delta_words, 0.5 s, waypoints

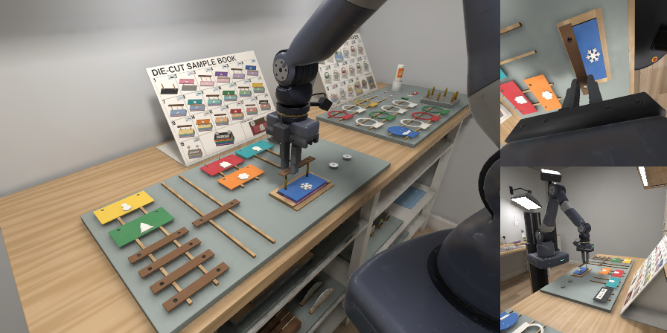R 84 340 591, 0 100 1, 69 1 -73, 17. Base. Camera 428, -1 50 87, 100 2 0

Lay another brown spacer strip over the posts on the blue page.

R right 1 down 7 away 1 close 4 B500500500
